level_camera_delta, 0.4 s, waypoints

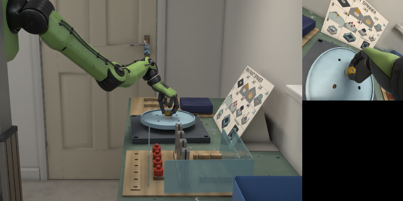R 79 534 1765, -1 100 1, 96 1 -29, 19, tips 10 30 124, 24 63 124, 7 65 125, -10 43 56. Base. Camera 627, 0 27 96, 100 -1 0

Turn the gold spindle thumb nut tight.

R500499499504526504485t513543477i497480492m498479490r500500500 B500500500
